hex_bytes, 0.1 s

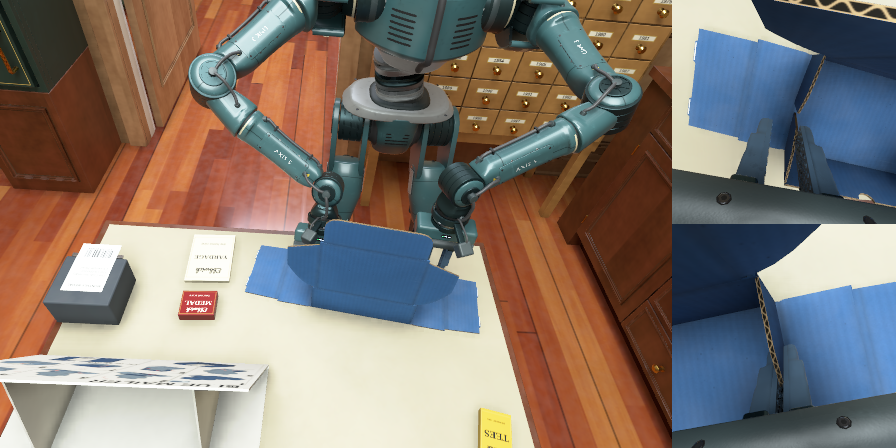R 22 791 553, -6 89 -44, -99 0 13, 2. L 254 704 539, -1 99 -11, -99 0 13, 23. Base. Camera 809, 6 74 67, 100 -8 0

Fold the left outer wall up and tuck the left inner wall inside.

800800800800800800FFF80177E7F87FE7EF7FFA57800800800
